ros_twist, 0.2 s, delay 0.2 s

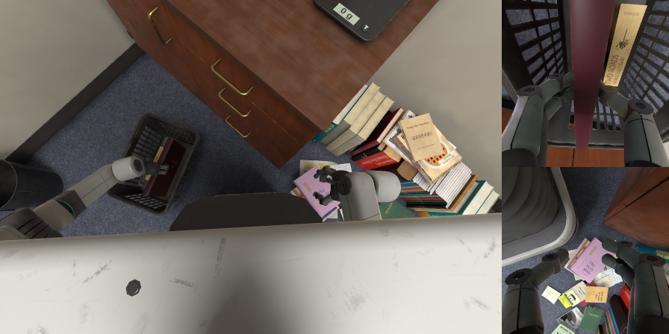R 246 -250 487, 9 29 -95, 96 -28 1, 44, tips 0 -31 145, 12 30 147, -12 30 146. L 385 387 235, 18 -9 -98, 41 91 -1, 17, tips 0 17 145, 12 -17 146, -12 -17 146. Camera 207 -1 1237, 15 -3 -99, -5 -100 2

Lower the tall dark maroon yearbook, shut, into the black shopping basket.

right_twist: {linear: {x: 0.000, y: 0.000, z: 0.000}, angular: {x: 0.00, y: 0.00, z: 0.00}}
right_gripper: {position: 0.044}
right_thumb: {thumb_x: 0.000, thumb_y: 0.000, thumb_z: 0.000}
right_index: {index_x: 0.000, index_y: 0.000, index_z: 0.000}
right_middle: {middle_x: 0.000, middle_y: 0.000, middle_z: 0.000}
left_twist: {linear: {x: 0.002, y: -0.001, z: -0.054}, angular: {x: 0.00, y: 0.00, z: 0.00}}
left_gripper: {position: 0.002}
left_thumb: {thumb_x: 0.000, thumb_y: 0.006, thumb_z: 0.006}
left_index: {index_x: 0.000, index_y: 0.000, index_z: 0.000}
left_middle: {middle_x: 0.000, middle_y: 0.006, middle_z: -0.005}
